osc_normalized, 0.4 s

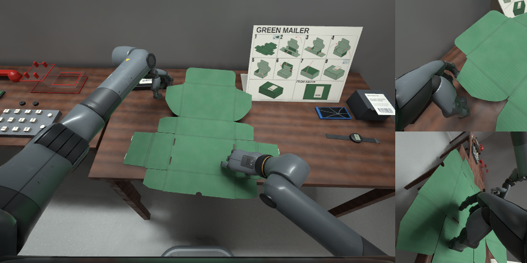R 420 -135 21, 43 -8 -90, 32 95 7, 50, tips 15 1 123, 28 90 125, 6 44 75, -13 40 67. L 719 141 74, -19 -14 -97, -90 41 12, 21, tips 17 -21 108, 26 -73 109, 6 -44 75, -13 -40 67. Base. Head 0 54. Camera 120 2 638, 58 0 -81, 0 -100 0

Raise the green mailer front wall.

[-0.001, 0.002, -0.005, 0.000, 0.000, 0.000, 0.00, 0.004, 0.006, 0.003, 0.000, 0.000, 0.000, 0.000, 0.000, 0.000, 0.000, 0.000, 0.000, -0.353, 0.045, 0.384, 0.006, 0.019, -0.029, 0.56, 0.000, 0.000, 0.000, 0.000, 0.000, 0.000, 0.000, 0.000, 0.000, 0.000, 0.000, 0.000, 0.000, 0.000, 0.000, 0.000, 0.000]
